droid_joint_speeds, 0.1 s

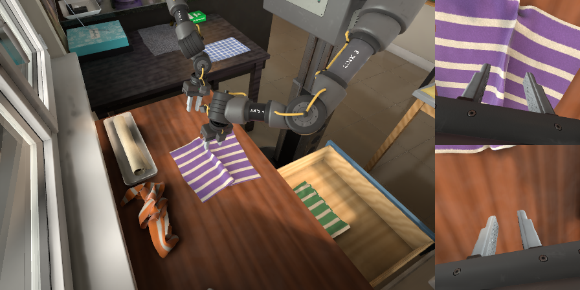R joints 70 27 -119 103 -44 -41 68, 463 -174 893, 32 7 -95, 95 -4 31, 30. L joints 45 11 -68 74 -70 -42 39, 483 41 873, 10 -18 -98, -99 3 -10, 50. Torso joints 940. Camera 783 602 1606, -32 -57 -76, -86 51 -1

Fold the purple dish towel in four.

[-0.03, -0.22, 0.11, -0.31, -0.13, 0.35, 0.01, 0.73, -0.04, 0.25, -0.04, 0.37, -0.06, -0.23, 0.11, 0.52, 0.000]
